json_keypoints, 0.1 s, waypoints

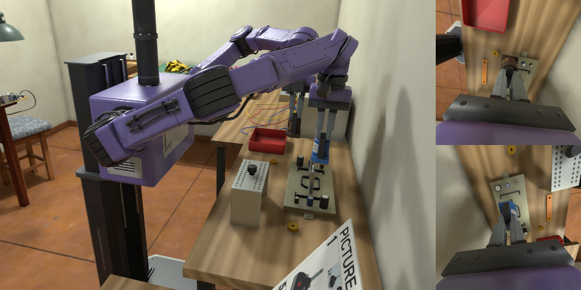R 548 -34 1018, 0 0 -100, -100 4 0, 13. L 468 151 1005, 1 0 -100, 100 1 1, 13. Base. Camera 492 -858 1329, -24 88 -41, 96 27 1
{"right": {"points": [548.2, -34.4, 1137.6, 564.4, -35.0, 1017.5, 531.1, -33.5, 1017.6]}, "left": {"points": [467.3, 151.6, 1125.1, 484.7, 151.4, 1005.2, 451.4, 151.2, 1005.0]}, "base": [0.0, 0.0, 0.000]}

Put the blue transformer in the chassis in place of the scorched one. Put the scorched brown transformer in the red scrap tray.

{"right": {"points": [538.9, 14.4, 1107.3, 548.5, 14.0, 987.3, 528.6, 15.4, 987.4]}, "left": {"points": [432.0, 217.3, 1112.4, 442.3, 217.6, 992.5, 422.3, 217.2, 992.4]}, "base": [0.2, 0.0, 0.000]}
